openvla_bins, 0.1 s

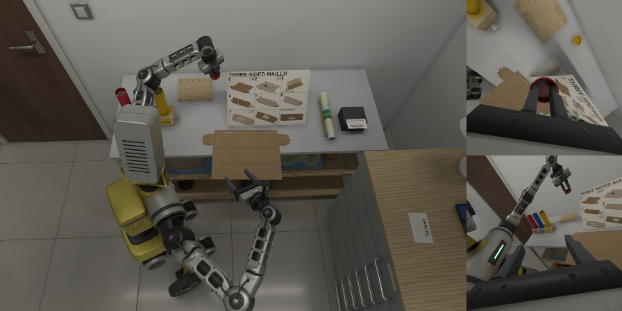R 15 79 1259, -54 -61 58, 84 -32 45, 80. L -86 -383 1574, 13 34 93, 77 -63 12, 21. Base. Camera 1508, 0 -49 -87

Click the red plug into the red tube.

128 128 128 128 128 128 185 128 128 128 128 128 128 56 118 128 141
